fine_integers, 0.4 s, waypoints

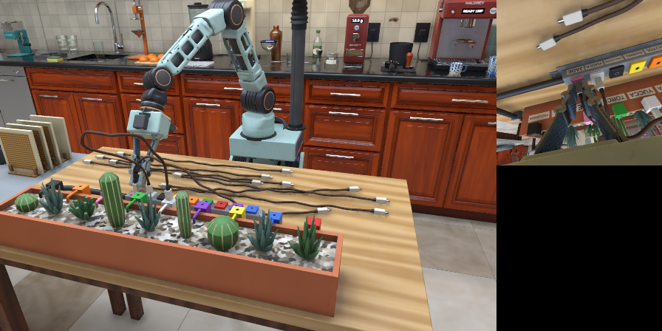R 654 -164 71, 57 -1 -82, 2 100 0, 12. Base. Camera 1403 370 508, -87 -26 -42, -28 96 -2
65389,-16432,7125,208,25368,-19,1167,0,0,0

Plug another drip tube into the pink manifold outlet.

65370,-16446,7509,204,25328,-1,2704,24,34,-3
